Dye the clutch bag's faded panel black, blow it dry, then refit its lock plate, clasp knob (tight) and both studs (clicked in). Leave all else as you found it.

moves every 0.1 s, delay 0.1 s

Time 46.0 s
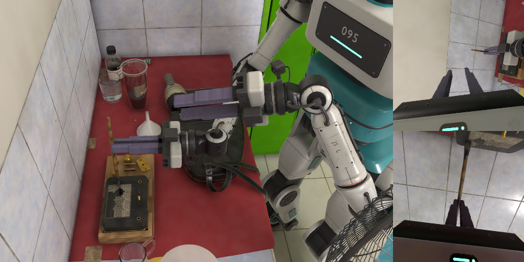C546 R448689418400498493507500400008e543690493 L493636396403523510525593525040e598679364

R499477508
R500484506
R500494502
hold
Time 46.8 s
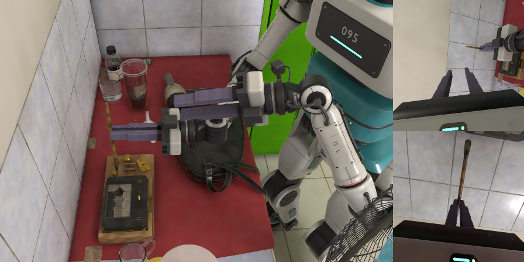C546 R448681423400498493507500400008e542690496 L493636396403523510525593525040e598679364

R499482550500502500500
R499479557500503500500
R499478560500503500500
R499477561500503500500
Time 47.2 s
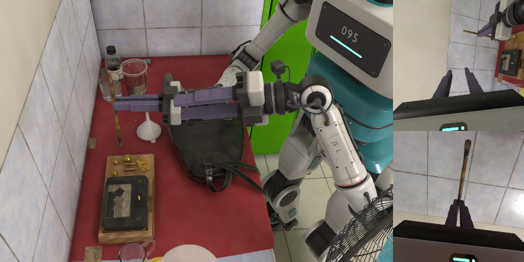C546 R448673445400498495505500400008e543691513 L493636397403523510525593525040e598679364

R499477561500503500500
R499478560500503500500
R499478560500503500500
R499478561500503499500
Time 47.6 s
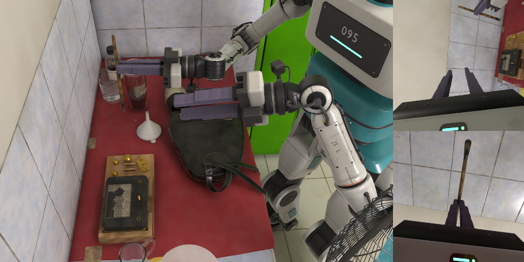C546 R448663472400499499501500400008e545685536 L493636396403523510525593525040e598679364

R499478561
R499481560500503500500
R500485559500503500500
R500490557500503500500e530468536
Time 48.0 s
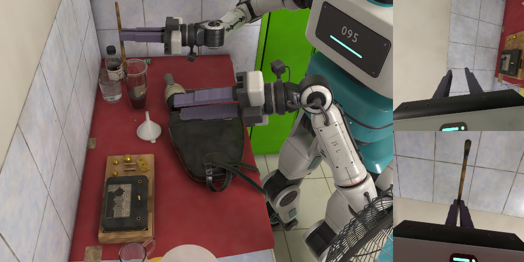C546 R447654498400500501499500400008e549668560 L493636397403523510525594525040e598679364

R499495555500503500500e537484524
R499499547500503500500
R500499534
R500499519500502500500
